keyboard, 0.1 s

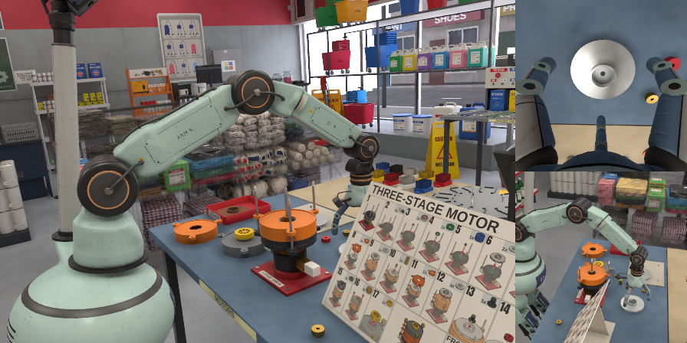R 258 467 1081, -1 100 0, -6 0 100, 139, tips 0 -78 147, 67 39 146, -67 39 147. Base. Camera 1327, -2 24 97, 100 8 0

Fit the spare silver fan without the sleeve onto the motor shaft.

> a2 f6 w1 x1
